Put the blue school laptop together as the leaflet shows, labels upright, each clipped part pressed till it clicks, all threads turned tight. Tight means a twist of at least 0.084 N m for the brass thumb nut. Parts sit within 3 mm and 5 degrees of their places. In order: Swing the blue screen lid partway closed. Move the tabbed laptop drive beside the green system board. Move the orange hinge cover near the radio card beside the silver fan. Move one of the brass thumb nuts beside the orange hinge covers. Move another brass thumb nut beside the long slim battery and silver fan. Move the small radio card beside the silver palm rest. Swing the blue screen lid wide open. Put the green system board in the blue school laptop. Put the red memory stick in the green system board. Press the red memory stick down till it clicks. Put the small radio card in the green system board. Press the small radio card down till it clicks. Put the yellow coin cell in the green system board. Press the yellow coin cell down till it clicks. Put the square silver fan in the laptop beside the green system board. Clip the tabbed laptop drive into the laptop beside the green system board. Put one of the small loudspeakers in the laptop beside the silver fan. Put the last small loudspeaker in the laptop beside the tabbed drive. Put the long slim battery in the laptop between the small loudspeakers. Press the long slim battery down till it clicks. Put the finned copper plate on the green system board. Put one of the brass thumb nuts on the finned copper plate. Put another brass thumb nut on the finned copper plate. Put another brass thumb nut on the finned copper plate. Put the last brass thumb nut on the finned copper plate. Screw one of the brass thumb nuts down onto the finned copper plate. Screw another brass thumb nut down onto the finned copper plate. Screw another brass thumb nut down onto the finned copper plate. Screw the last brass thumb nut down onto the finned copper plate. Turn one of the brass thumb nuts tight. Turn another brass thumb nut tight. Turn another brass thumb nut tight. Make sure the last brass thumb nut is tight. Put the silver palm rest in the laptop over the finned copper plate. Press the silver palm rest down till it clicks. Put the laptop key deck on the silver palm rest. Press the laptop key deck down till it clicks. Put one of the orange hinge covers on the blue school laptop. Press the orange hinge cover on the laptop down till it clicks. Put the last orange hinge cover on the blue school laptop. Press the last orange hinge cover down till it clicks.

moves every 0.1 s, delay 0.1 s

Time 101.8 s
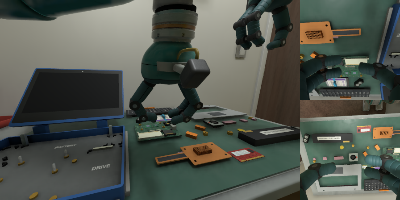C510 R567480311500600500403500475046t500468630i512531631m488531631e626444272 L508521302497597526402502483026t500522629i512479631m488479631e437469285

L516513539487489497500
L515513537488489497500
L513512534489490498500
L510511525492493499500
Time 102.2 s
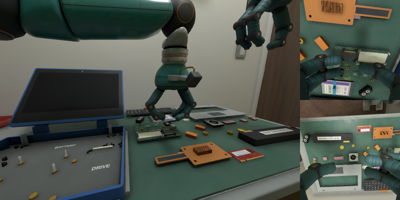C510 R567480311501600500403500475046t500468630i512531631m488531631e626444272 L515527318499600506406501467026t500522629i512479631m488479631e449473285

L506508515496496499500
L502504507
hold
L500501500
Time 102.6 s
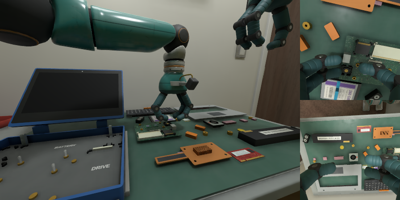C510 R567480311500600500403500475046t500468630i512531631m488531631e626444272 L517530324499600500408499462026t500522629i512479631m488479631e454474285

hold
hold
L501501501
L502503502
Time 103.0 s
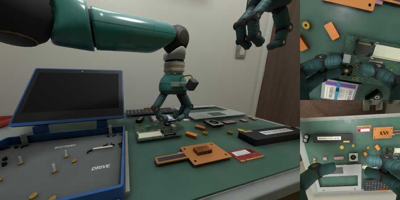C510 R567480311500600500403500475046t500468630i512531631m488531631e626444272 L517530324499600500408500462026t500522629i512479631m488479631e454474285

L502505502
L501505501
L501505501
L502505501
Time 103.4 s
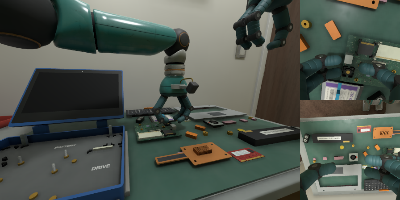C510 R567480311500600500403500475046t500468630i512531631m488531631e626444272 L517532325499600500408500462026t500522629i512479631m488479631e455476285

L501505500
L500505500
L500506501
L500506500
